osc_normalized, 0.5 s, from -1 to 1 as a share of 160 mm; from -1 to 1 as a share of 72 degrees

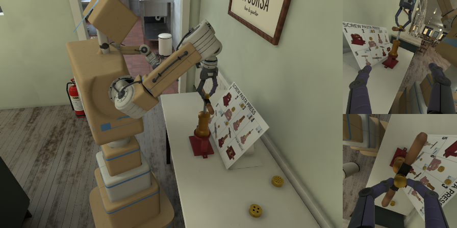R 414 -185 335, 0 0 -100, 100 8 0, 23, tips 0 -20 145, 0 20 146. L 386 180 256, -2 -98 -18, -94 -4 33, 126, tips 0 75 146, 0 -74 147. Base. Camera -142 -888 886, 37 71 -60, 89 -46 0

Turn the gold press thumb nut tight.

[0.000, 0.001, -0.002, 0.003, -0.001, -0.031, 0.56, 0.000, -0.164, 0.063, 0.000, 0.226, 0.106, 0.000, 0.002, 0.000, 0.000, 0.000, 0.000, -1.00, 0.000, 0.000, 0.000, 0.000, 0.000, 0.000, 0.000, 0.000, 0.000]
